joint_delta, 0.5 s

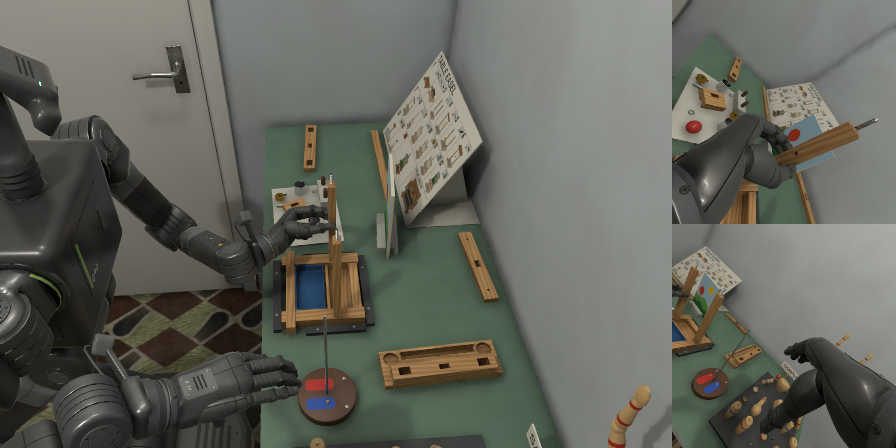R joints 96 104 -70 135 -84 45 -169, 369 -318 313, 38 18 -91, 82 38 42, 96, tips 15 -12 123, 21 106 124, 4 106 125, -13 107 122, -28 104 102. L joints 18 15 -44 113 -64 -89 164, 499 179 152, 100 1 2, 0 -99 12, 18, tips 15 -29 125, 23 -60 125, 6 -63 125, -10 -43 56, -22 -42 51. Torso joints 275. Base. Camera 461 -706 1021, 5 71 -71, 100 -7 0

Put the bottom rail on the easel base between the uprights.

L500500500500501500500524t501512499i500485500m500486500r500501504l500501503 B500500500
